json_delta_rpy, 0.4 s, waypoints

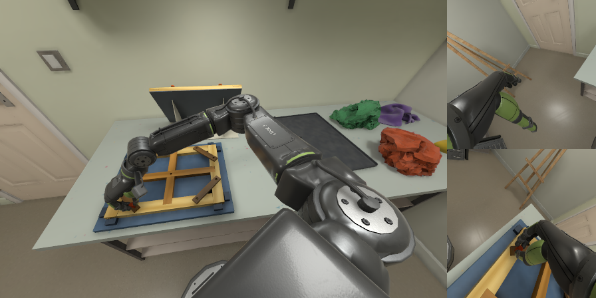R 446 55 70, 1 0 -100, 26 97 0, 6, tips 14 36 124, 24 55 125, 6 58 125, -10 43 56, -22 42 51. L 298 450 421, 0 0 -100, -82 -57 0, 96, tips 15 12 123, 21 -106 124, 4 -106 125, -13 -107 122, -28 -104 102. Base. Head -38 45. Camera 84 -49 549, 55 -44 -71, -62 -78 0

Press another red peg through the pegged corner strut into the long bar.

{"right": {"position": {"x": -1.5, "y": -2.8, "z": -20.1}, "rotation": {"roll": -0.2, "pitch": 0.1, "yaw": 0.0}, "grip": 0.00, "thumb": {"thumb_x": 2.0, "thumb_y": 21.9, "thumb_z": -8.1}, "index": {"index_x": -2.1, "index_y": -8.7, "index_z": -3.3}, "middle": {"middle_x": -0.6, "middle_y": -12.0, "middle_z": -5.8}, "ring": {"ring_x": -0.2, "ring_y": 0.3, "ring_z": -0.2}, "little": {"little_x": 0.4, "little_y": 0.0, "little_z": 0.1}}, "left": {"position": {"x": -0.8, "y": 0.0, "z": 0.2}}, "base": {"forward": -0.1, "left": -0.1, "turn_left": 0.0}}
